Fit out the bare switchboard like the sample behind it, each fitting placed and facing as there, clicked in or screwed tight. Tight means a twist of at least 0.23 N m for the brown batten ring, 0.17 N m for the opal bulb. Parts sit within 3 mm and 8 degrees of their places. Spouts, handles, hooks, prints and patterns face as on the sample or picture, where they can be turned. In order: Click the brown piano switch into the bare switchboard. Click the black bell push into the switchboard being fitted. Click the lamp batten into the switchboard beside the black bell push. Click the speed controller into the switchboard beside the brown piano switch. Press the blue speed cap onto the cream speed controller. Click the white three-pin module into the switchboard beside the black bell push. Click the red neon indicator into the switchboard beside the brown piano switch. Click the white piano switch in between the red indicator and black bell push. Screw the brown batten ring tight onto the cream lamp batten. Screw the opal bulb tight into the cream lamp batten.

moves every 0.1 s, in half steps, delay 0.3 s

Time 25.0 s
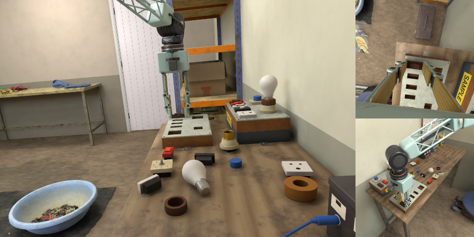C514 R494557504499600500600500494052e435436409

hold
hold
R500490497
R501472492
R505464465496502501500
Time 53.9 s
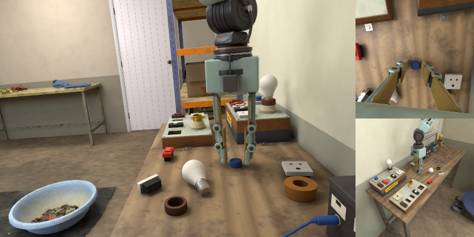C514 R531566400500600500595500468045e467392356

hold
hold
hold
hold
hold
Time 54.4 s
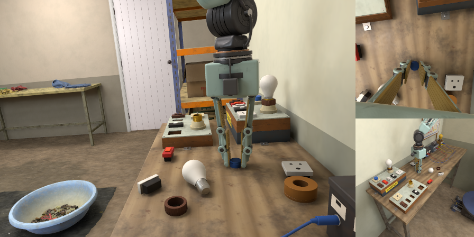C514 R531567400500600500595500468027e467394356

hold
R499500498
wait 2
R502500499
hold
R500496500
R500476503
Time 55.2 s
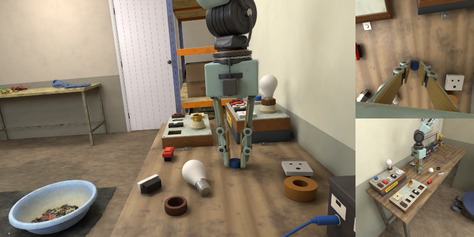C514 R531567400500600500595500468027e467393356

R499452511
R493434539500504500500
R487430574500506500500
R483444600498506501500
R481462615498506501500
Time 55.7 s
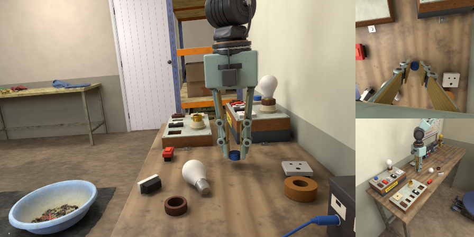C514 R531560401500600500595500468027e466390355

R479476621500508500500
R477476623502510499500
R480476623503510498500
R479476621504508499500
R479476621504508499500
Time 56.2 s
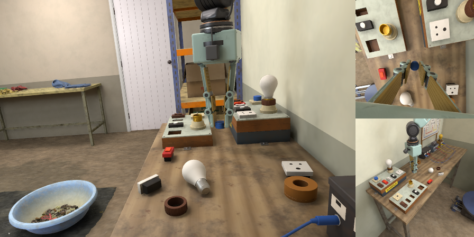C514 R525548430500600498592500461027e457390367

R479476621503510500500
R480478623503510500500
R479478621504510499500
R479482619504508499500
R483490613503506498500
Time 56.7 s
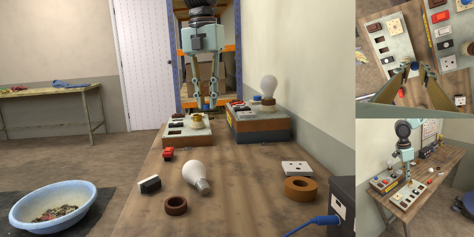C514 R520540462499600498588500453027e450402383

R484518599504506499500
R488546581504506499500
R492564557504504499500
R498562530
R502542509
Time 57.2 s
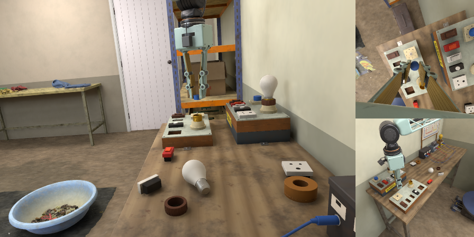C514 R514539491500600498584499446027e445426399

R502520503
hold
hold
hold
R501506502
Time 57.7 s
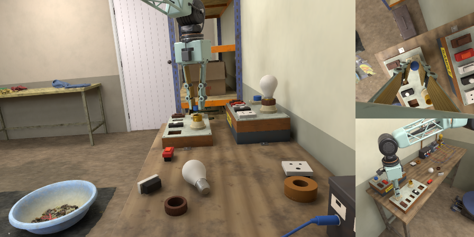C514 R514550497500600500584500445027e445442404

R502512503
R502518503
R500518500
R500512500
hold
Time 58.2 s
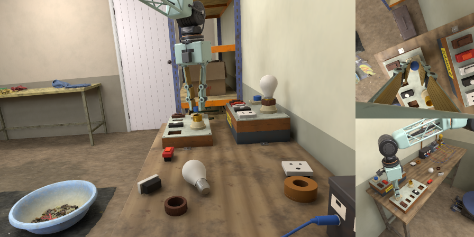C514 R514551498500600500584500445027e445443404

hold
R500512500
R500522500
R501528502
R501532502
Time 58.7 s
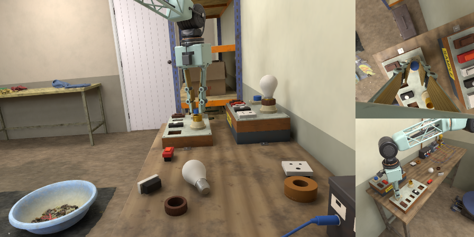C514 R514553497500600500584500445027e445445404

hold
R501534502
hold
hold
R501516502
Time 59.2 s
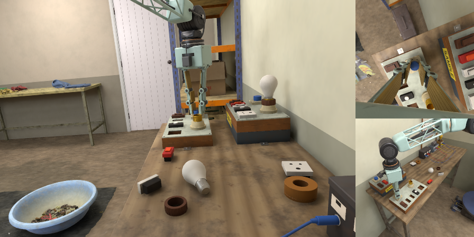C514 R514554497500600500584500445027e445447405

R501500502
R501496502
hold
hold
R501496502500500500510
R501496502500500500508
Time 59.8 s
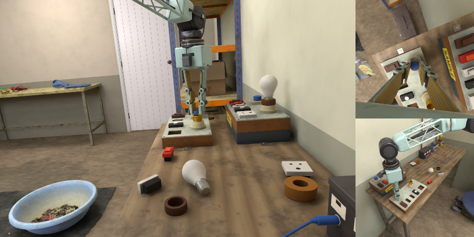C514 R514554497500600500584500445027e445446404

hold
hold
R500488500
R499464498
R504438486500498500500
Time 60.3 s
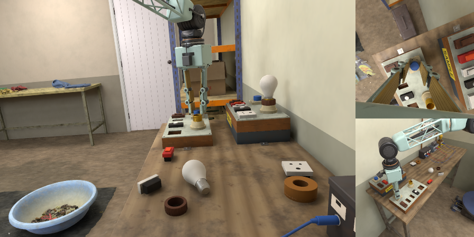C514 R514554498500600500584500445038e445446404

R514422466500496500500
R526428439500494500500
R534452411500494500500
R542484395500492503534
R544498391500492503500
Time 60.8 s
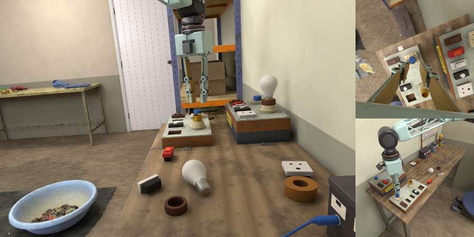C514 R516540493501600500585500447036e445434402

R544504391498492501500
R541504391497490500500
R544506391496490501500
R546504390496490501500
R544504391497488500500
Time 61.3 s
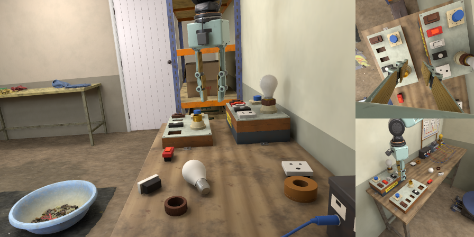C514 R527537465500600502589500454056e452409386

R542504392497488500500
R544506391498490501500
R544508391498490501500
R543506390497490500500
R542504392497490500500
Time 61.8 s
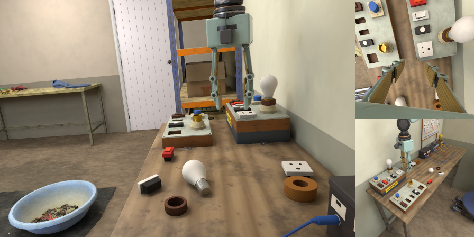C514 R539539435500600501593500464070e459397370

R544504391497490500500
R546506390497490500500
R542512392497492500500
R542518395497492500500
R538538406497492500500
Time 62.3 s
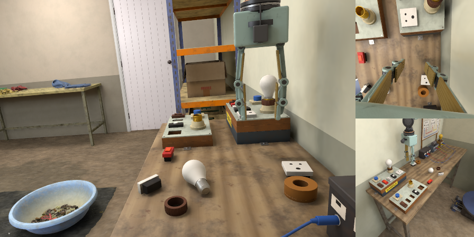C514 R551541406500600502596500473070e467391353

R530564428497494500500
R520574454497496500500
R508564481
R501540494498498497500
hold
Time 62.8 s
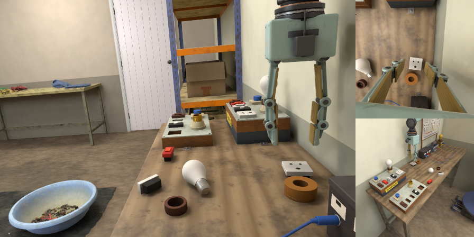C514 R561551381499600501598501480070e477393339

R500502500499500498500
hold
hold
R498518501
R497534502500502500474
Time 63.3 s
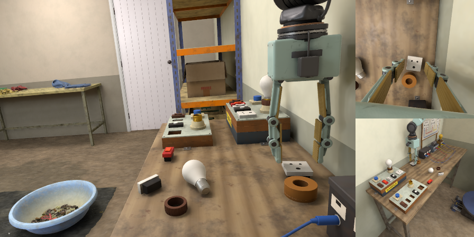C514 R561558380500600500598500481070e480398339

R498530501
R500512500
R500500500
hold
hold
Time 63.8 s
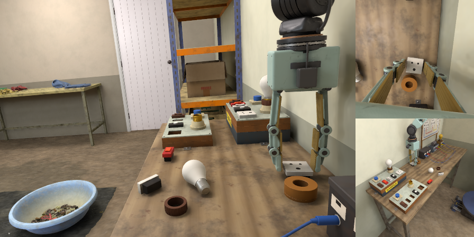C514 R561563380500600500598500480058e481401340

hold
hold
R497480502500496500500
R490458510500492500500
R466448534500480500500
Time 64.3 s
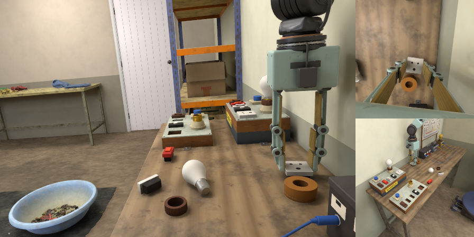C514 R561563380500600500598500480052e481401340

R442458562500466500500
R424474578497456500500
R421482583498448501500
R419490585500442503500
R422492582500440503500
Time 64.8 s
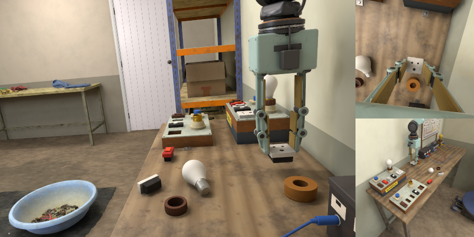C514 R552554389501600501600499499052e475393343

R422492579500440503500
R424492578500438503500
R426494577502438503500
R426492577502438503500
R424492578501438502500
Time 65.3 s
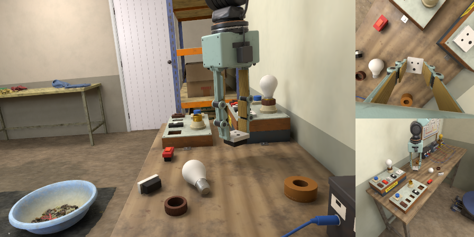C514 R530551411501600499585500552052e461387358

R422490582501440502500
R421492583501442502500
R419494582500446503500
R421496580501452502500
R427500576501460502500
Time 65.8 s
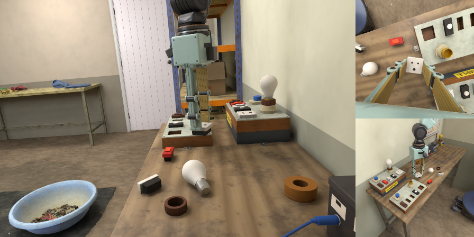C514 R510549433501600500542500591052e449384371

R448512554502474503500
R471522531502486503500
R489518511
hold
hold
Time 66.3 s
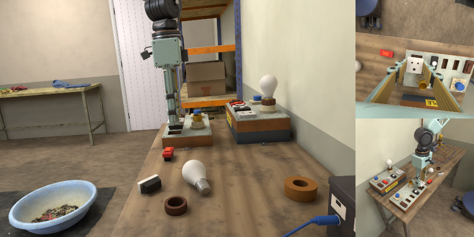C514 R492550451501600499507501600052e436386383

hold
hold
R499510498
R499522498
R500532500
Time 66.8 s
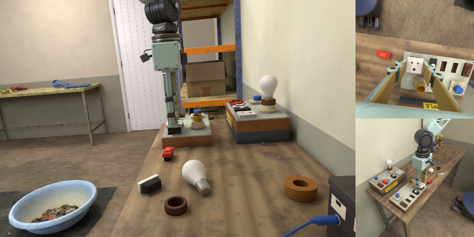C514 R491551452500600500506500600052e437387384

R500534500
R500538500
R500534500
R501534502
hold
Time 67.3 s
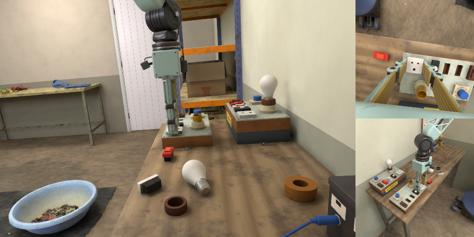C514 R490557452500600500506500600052e438391386

hold
R503516500
R503500500
R501496502
hold
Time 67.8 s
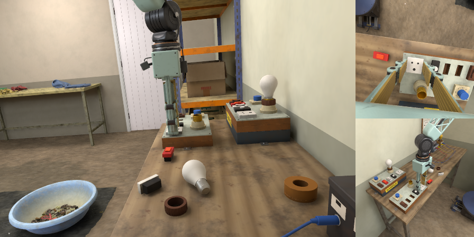C514 R490557452500600500506500600052e438391386

hold
R503496500500500500510
R503496500500500500508
hold
hold
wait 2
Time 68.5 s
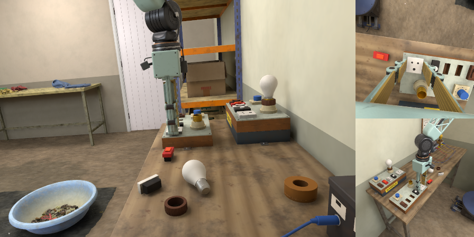C514 R491557452500600500506500600060e438390385

R499488496
R497470487500502500500
R492462455500504500500
R488474410500506500500
R484496380500510500500
R483512373498510501500
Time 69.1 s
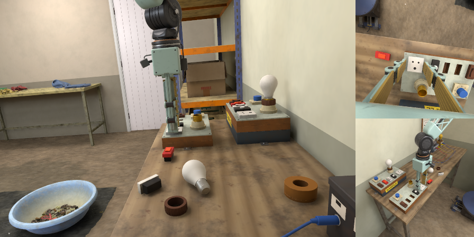C514 R490554451500600500506500600060e437388384

R486528399497508502510
R492540442497506502500
R495536478
R498520494
hold
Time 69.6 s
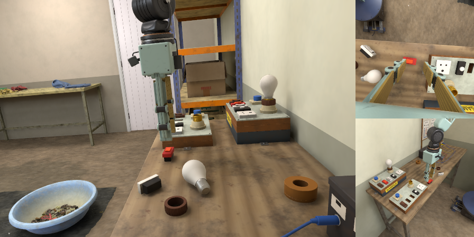C514 R487553423501600502514498599062e438374370

hold
hold
hold
hold
R500518503
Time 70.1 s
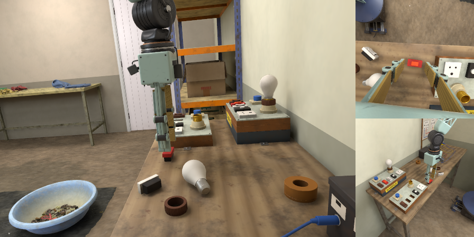C514 R486558420500600500515500599070e440376371

R500534503500500500473
R500530500
R499510498
hold
hold
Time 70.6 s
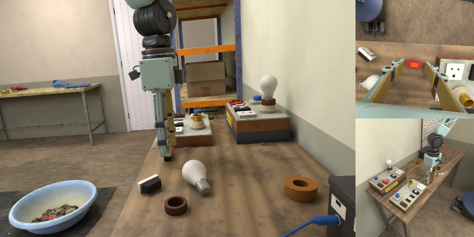C514 R486563420500600500515500599070e441379373

hold
hold
hold
R501476502500504500500
R501450507500510500500
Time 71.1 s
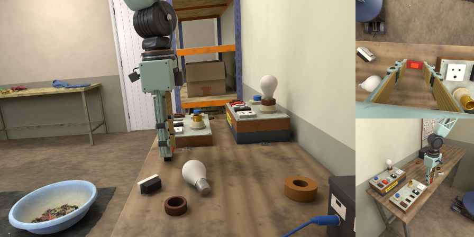C514 R486563420500600500515500599052e442380373

R502422529500526500500
R507418561500544500500
R509440592498556501500
R511470611498564501500
R511492617500566500500
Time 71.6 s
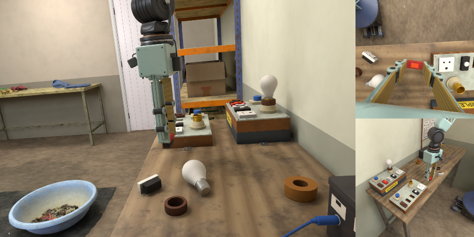C514 R487551425501600501529499596052e438374371

R513498613502566499500
R513500613505568496500
R513502613505568496500
R511500617506568498500
R513504620504566499500
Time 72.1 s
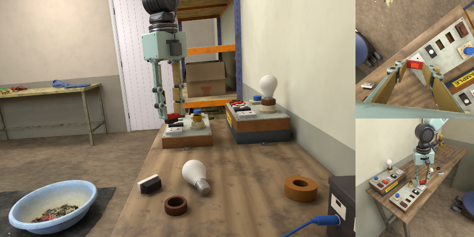C514 R490544453499600498578502562052e434383382

R513514620503560498500
R511524614503552498500
R506536579505534496500
R504542540506518498500
R503528513
